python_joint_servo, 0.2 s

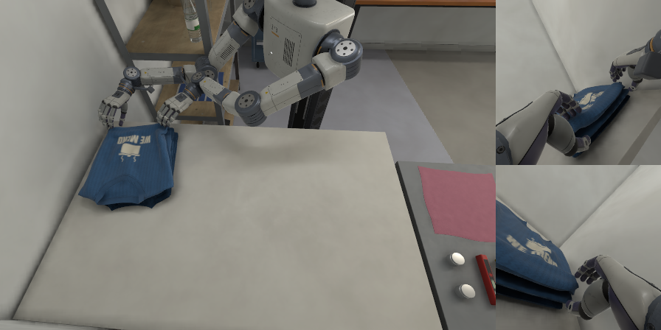R joints 43 13 18 56 -113 59 103, 771 -304 874, 59 30 -75, 58 48 65, 47, tips 15 16 125, 21 77 126, 4 78 126, -12 78 122, -28 80 109. L joints 67 -17 -100 67 -4 -96 116, 594 -190 872, 65 -1 -76, -72 -32 -62, 47, tips 15 -16 124, 21 -78 125, 4 -78 125, -13 -78 122, -28 -81 109. Torso joints 647. Base. Camera 746 607 1641, -31 -44 -84, -79 61 -2
right.servo_j([0.746, 0.227, 0.306, 0.970, -1.974, 1.027, 1.798])
right.gripper.move(0.047)
right.move_thumb(0.015, 0.016, 0.125)
right.move_index(0.021, 0.077, 0.126)
right.move_middle(0.004, 0.078, 0.126)
right.move_ring(-0.012, 0.078, 0.122)
right.move_little(-0.028, 0.080, 0.109)
left.servo_j([1.167, -0.301, -1.748, 1.177, -0.077, -1.683, 2.018])
left.gripper.move(0.047)
left.move_thumb(0.015, -0.016, 0.124)
left.move_index(0.021, -0.078, 0.125)
left.move_middle(0.004, -0.078, 0.125)
left.move_ring(-0.013, -0.078, 0.122)
left.move_little(-0.028, -0.081, 0.109)
torso.move(0.647)
base.move(0.000, 0.000, 0.000)

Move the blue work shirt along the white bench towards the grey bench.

right.servo_j([0.762, 0.223, 0.302, 0.941, -1.970, 1.024, 1.780])
right.move_index(0.021, 0.078, 0.126)
right.move_ring(-0.012, 0.079, 0.122)
left.servo_j([1.141, -0.291, -1.714, 1.167, -0.119, -1.665, 1.992])
left.move_thumb(0.015, -0.015, 0.124)
